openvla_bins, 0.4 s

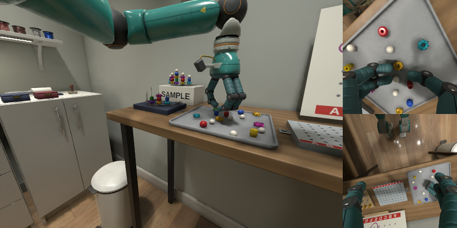R 169 -149 93, 0 96 28, -70 -20 68, 126, tips 0 -75 146, 12 74 147, -12 74 147. L 136 -13 364, 1 96 29, -27 -27 92, 24, tips 0 21 129, 12 -20 131, -12 -20 131. Base. Camera 928, 0 -96 -28

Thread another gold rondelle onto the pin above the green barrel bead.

128 128 128 128 128 128 255 128 128 128 128 128 128 128 128 128 130 148 133 128 128 128 49 128 128 128 128 128 128 128 128 128 128 128 128
